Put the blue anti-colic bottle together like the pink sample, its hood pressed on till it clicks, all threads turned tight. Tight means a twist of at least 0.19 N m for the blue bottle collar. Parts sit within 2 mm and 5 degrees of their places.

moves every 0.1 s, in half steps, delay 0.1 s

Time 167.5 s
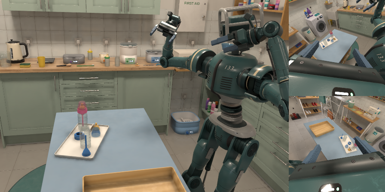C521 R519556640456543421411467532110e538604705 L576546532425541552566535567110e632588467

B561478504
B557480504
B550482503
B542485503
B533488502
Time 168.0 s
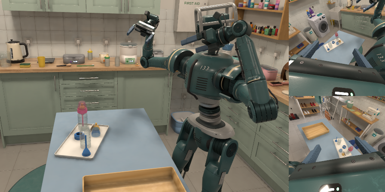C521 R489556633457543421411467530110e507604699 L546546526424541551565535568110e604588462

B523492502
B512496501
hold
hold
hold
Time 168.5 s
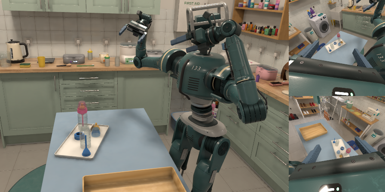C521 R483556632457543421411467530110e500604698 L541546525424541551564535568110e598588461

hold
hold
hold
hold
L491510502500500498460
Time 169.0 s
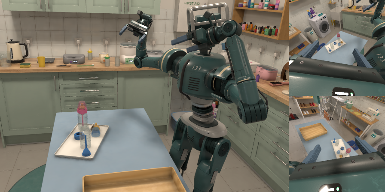C521 R483556632457543421411467530110e500604698 L541546525424541551564535568110e598588461

L479522503501498496460
L459542507499496494460
L444558510498494491460
L432572511499492487460
L427578512501492488460
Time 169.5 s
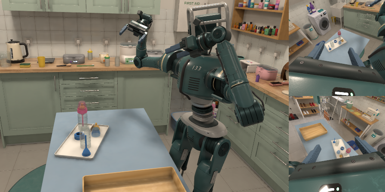C521 R482556632457543421411467530110e500604698 L529558526425546547564531571069e595592462

L425582514501492486461
L425580514499492487500
L425580514499490487500
L423580513499490487500
L424580511499490485500
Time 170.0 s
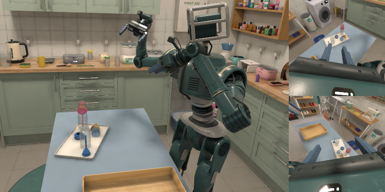C521 R482556632457543421411467530110e500604698 L509579530428555542561523575030e584599464

L424580511499492485500
L423580513501492488500
L425582514501490488500
L425582514499490487500
L423580513499490485500
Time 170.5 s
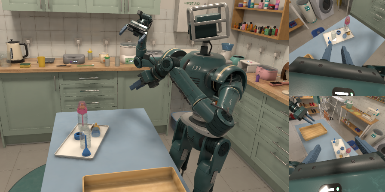C521 R482556632457543421411467530110e500604698 L489601533432564536558516580030e571606470

L424580511499490485500
L424580511499492487500
L424580511499492487500
L423580513499490487500
L423580513499490487500
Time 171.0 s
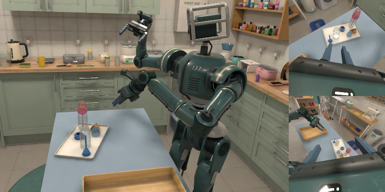C521 R482556632457543421411467530110e500604698 L469622536438573530553510584030e558612480

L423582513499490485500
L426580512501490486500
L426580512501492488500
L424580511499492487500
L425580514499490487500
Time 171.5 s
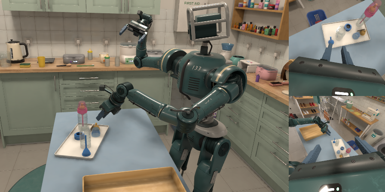C521 R482556632457543421411467530110e500604698 L449643540446580526548504588030e545615496

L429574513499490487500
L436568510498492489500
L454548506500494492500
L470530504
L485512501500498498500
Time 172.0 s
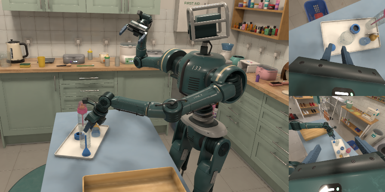C521 R482556632457543421411467530110e500603698 L435658542452585523543500590030e535613514

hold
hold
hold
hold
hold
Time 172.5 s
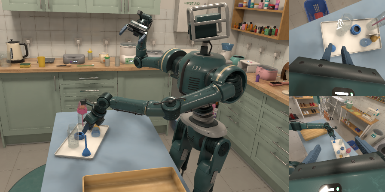C521 R482556632457543421411467530110e500604698 L434658542452585523542500591030e534613516

hold
L499506494
L497514485
L498530481
L499542485
L500548492
L498544498
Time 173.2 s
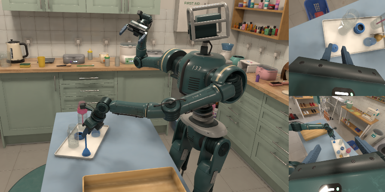C521 R482556632457543421411467530110e500604698 L434665538452585523542500591030e534615517

L500532502
L500520500500500500470
L500512500
hold
hold
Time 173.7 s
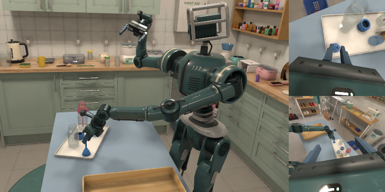C521 R482556632457543421411467530110e500604698 L434672538452585523542500591014e534616520

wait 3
L500500500
hold
hold
L500494500503500505500
L498488502506502508500
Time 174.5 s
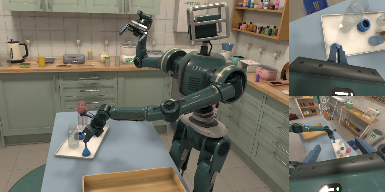C521 R482556632457543421411467530110e500604698 L434671539452585523542500591007e535617519

L497478503513506513500
L497466505520508521500
L499460504523508526500
L503458505525510526500
L509460506525510526500
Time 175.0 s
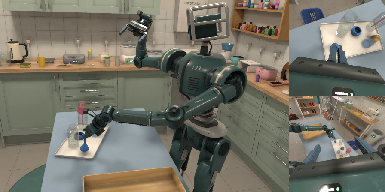C521 R482556632457543421411467530110e500604698 L433664540441571537548494588007e541623509

R500502500500500500460 L513460505525510526500
R498508489498496498460 L524458503525510526500
R497518479497492497460 L536458502527510527500
R495536458493486494468 L547460502526510529500
R493554441492480492500 L549460503526510529500e560558489
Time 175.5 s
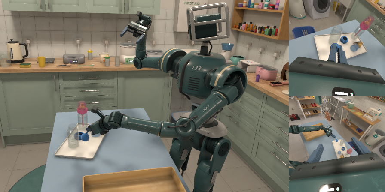C521 R482559629461542418409469527082e499608695 L440653541431545556558488581007e554635500

R492566426491474488500 L551460503526512529500
R491570422489472487500 L553460502526512529500
R492572420489470487500 L553460500526510529500
R492572420489470487500 L553460502527510527500
R489572422489472487500 L553462502527512527500
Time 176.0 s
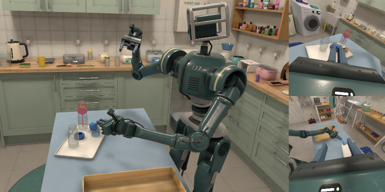C521 R480576609487537408402481506064e498627685 L454643541429512570568487572007e568648502

R489572422487472487500 L553460500526512529500
R491572422486472489500 L555460500526510529500
R491572422488472489500 L556460498526510529500
R491570422489470487500 L556460498526510529500
R489570424489470487500 L556460498526510529500
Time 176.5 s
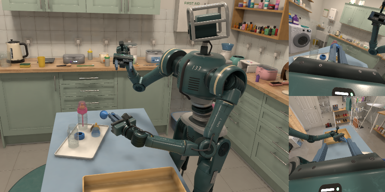C521 R478595588516526405402491481064e500642671 L468632541438478575578490562007e577657509

R489572424489472487500 L556462498526512529500
R490570426489474487500 L556462498526512529500
R491566430490474490500 L554464498525510526500
R491560439492476490500e497520432 L550468497521508523500
R494544455494484492500 L535476498516506518500
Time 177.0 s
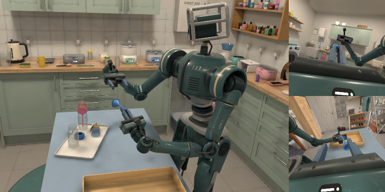C521 R475612569543513411410498456064e500650653 L483622541454448571585497553007e582662518

R496528470495490495500 L523484499509506512500
R497512487 L510492500505504505500
hold
hold
hold
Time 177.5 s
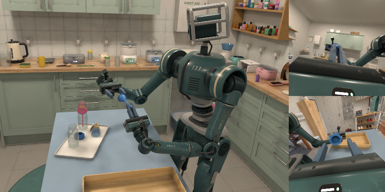C521 R474617563550508414413500450064e500651649 L487620541460440569587500550007e582663520

hold
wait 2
R494502499502502498516
R484506496506508499500
R469512493513516499500
R457518490517522496500
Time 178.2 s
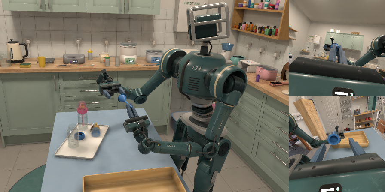C521 R471619563544512411410503456080e499650650 L487620541460440569587500550007e582663520

R447524488522526495500
R441526489524528493500
R439524490524530493500
R441526489524530495500
R439526488524530495500
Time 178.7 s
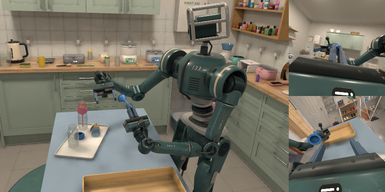C521 R457624560525527407403514478080e496646652 L487620541460440569587500550007e582662520

R441526491524530495500
R440526493524532495500e483484492
R440526493524532495500
R443526491524530493500
R440526493524530493500
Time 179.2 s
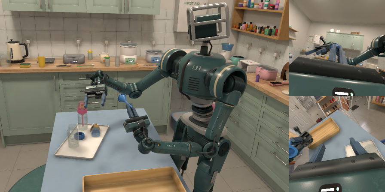C521 R440632557500549413403521512080e490640650 L487620541460440569587500550007e582662520

R440526493524530495500
R442524493524530495500
R442524493524530495500
R442526495524530495500
R444526495524530495500
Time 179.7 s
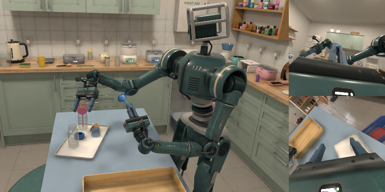C521 R425639555481567428412520542080e484634643 L487620541460440569587500550007e582662520

R446526496524530493500
R455526498522528495500
R466528498519526496500
R477526501519524496500
R485524503517522496500
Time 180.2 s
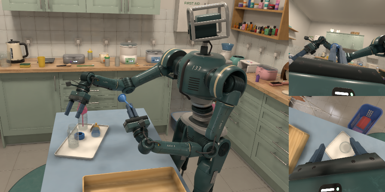C521 R414646554469580449426514566080e480628634 L487620541460440569587500550007e582662520

R488528506520524494500
R490534506522528495500
R494534507522528495500
R499532506521524497500
R501524506515518497500
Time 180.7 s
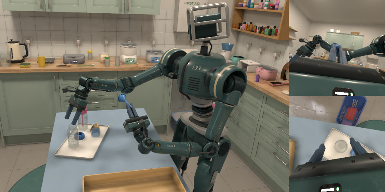C521 R412653556464588470442505582080e479625628 L487620541460440569587500550007e582662520

R501516504509512498500
R500508502504506499500
hold
hold
hold
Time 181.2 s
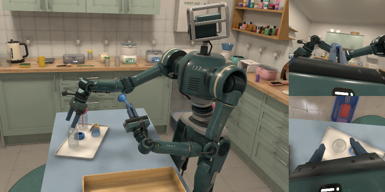C521 R412656556463590478449500586080e479624624 L487620541460440569587500550007e582662520

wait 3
R503508505
R508520510
R508540510e512526509
R505554507
R503558503e509518506
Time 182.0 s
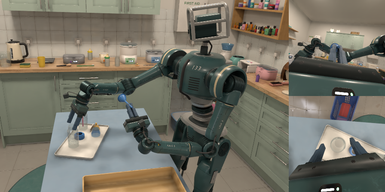C521 R413663558463590478449500586080e481629626 L487620541460440569587500550007e582662520

R502550500e500506508
R500536500e499502506
R500522500500500500474
R500512502
hold
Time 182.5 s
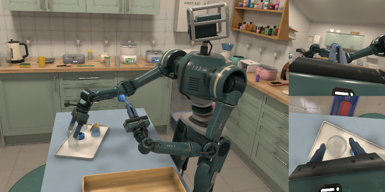C521 R413672558463591478449500586066e482630627 L487620541460440569587500550007e582662520

hold
R500500500
hold
R500500500500500500495
R500498500
R502488498
R509476498
R533478499
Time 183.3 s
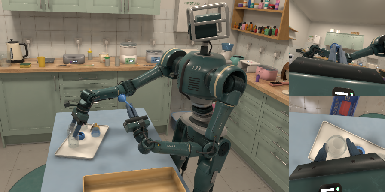C521 R414671558463590478449500586057e482630628 L487620541460440569587500550007e582662520

R560488497
R577498497
R579500497500500498500
R560512497
R537522498
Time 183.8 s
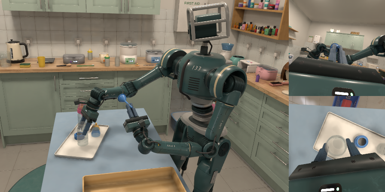C521 R430668557463590478449500586057e485636635 L487620541460440569587500550007e582662520

R516522500
R504516499
hold
hold
hold
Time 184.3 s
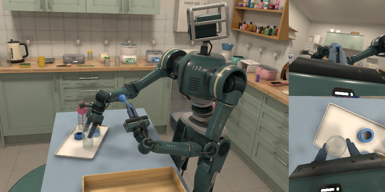C521 R433672557463591478449500586057e486637635 L487620541460440569587500550007e582662520

hold
hold
R500500500500500500523
hold
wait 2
R500498500
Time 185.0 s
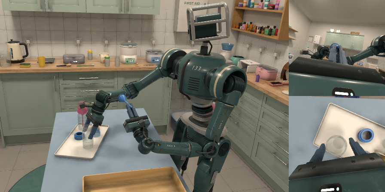C521 R433672557463591479449500586080e486637635 L487620541460440569587500550007e582662520

R500486500
R500470500
R500446500
R500430500498498500484
R506434499496494501500
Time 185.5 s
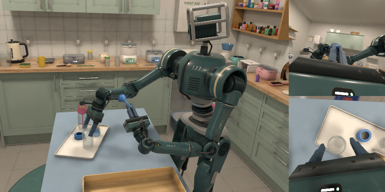C521 R433664557463590478449500586079e484634635 L487620541460440569587500550007e582662520

R514450501491488502500e499498514
R524458501485480503500
R530458503478474505500
R536454504476470507500
R538452505476470505500
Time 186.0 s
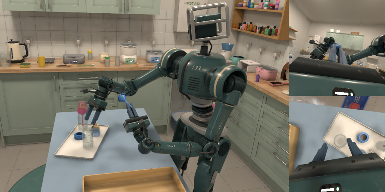C521 R438651558465585461435508576064e485635645 L487620541460440569587500550007e582662520

R538452505476470505500
R538452503474470504500
R538452505474470506500
R538452505476470507500
R539452507476468507500
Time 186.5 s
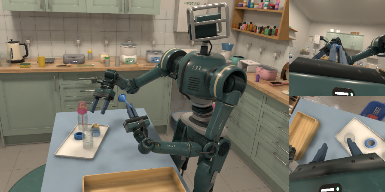C521 R449638559475572435417518552064e488636657 L487620541460440569587500550007e582662520

R539452507476468505500
R539450507474470504500
R539450507474470504500e516508522
R541450507476470507500e514510518
R541450507476470507500e513510513
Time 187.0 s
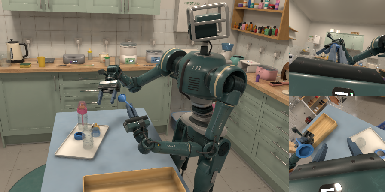C521 R459625561493554416405522522064e491637664 L487620541460440569587500550007e582662520

R541450509476470507500
R541452509474468504500
R537460508476468505500
R535468508476470507500
R527482506476472507500
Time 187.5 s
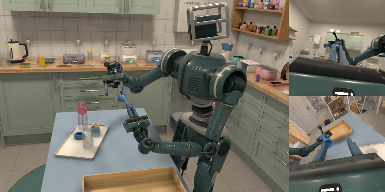C521 R469614563513537408402518493064e494639666 L487620541460440569587500550007e582662520

R521496505476472505500
R516510504476470505500
R512518501478470505500 L500500500
R510524500478472505500
R508526502480474506500
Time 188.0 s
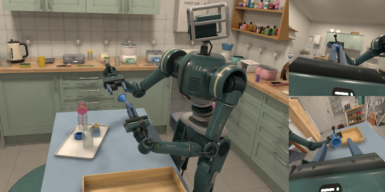C521 R475614565539517409408507462064e498646659 L487620541460440569587500550007e582662520

R503522503485480505500
R502514500491488504500
R502506500496494501500
hold
hold
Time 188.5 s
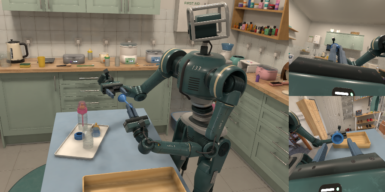C521 R476618565550508414413500450064e499648656 L487620541460440569587500550007e582662520

hold
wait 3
R503500488
R507500479502500500500
R511500472
R513500470
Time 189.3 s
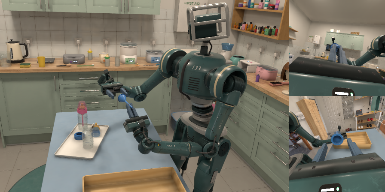C521 R477618562550509414413500450064e498648654 L487620541460440569587500550007e582662520

R512502474
R511502480500500500491
R507500489
R503500495
hold
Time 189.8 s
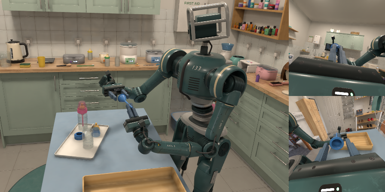C521 R479618557550509414413500450055e498649652 L487620541460440569587500550007e582662520

hold
R500500500500500500485
hold
hold
hold
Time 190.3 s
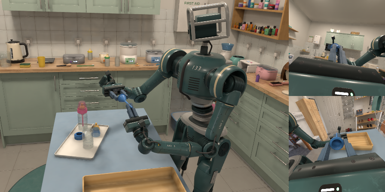C521 R479618557550509414413500450043e498649651 L487620541460440569587500550006e582662520

hold
R500500500500500500495
hold
hold
L500500500500500500527
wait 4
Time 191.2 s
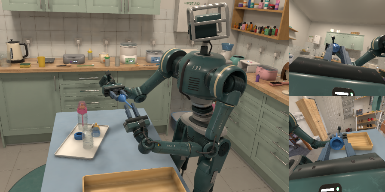C521 R479618557550509414413500450043e498649651 L487620541460440569587500550033e582662520

hold
L503500495
L509502486
R498502500502500500500 L514506473500500500540
R494502499506502501500 L517512463500500500540
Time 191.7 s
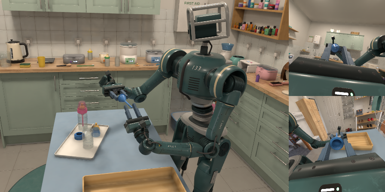C521 R479618557550510414413500450043e498649651 L489620538460440569587500550034e583663519

R486504499514508501500 L507520469497496497540
R478506497520512501500 L491528486492490492537
R470510497527516500500 L472536504487484485500
R466510496531518499500 L453548518484480480500
R464510498535518500500e470468504 L443558526483478478500
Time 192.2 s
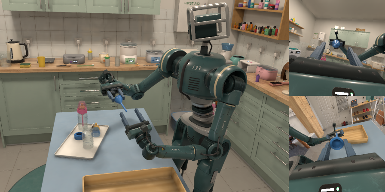C521 R473620556540527413408509461043e493643654 L484628535448450569581496559079e586663517

R464512498535518500500 L438562527481476477500
R464512498535520500500 L440562527481476477500
R464510498534520502500 L440562527481478477500
R463510500534520502500 L440562527481478477500
R463510500533518499500 L441560526481476477500
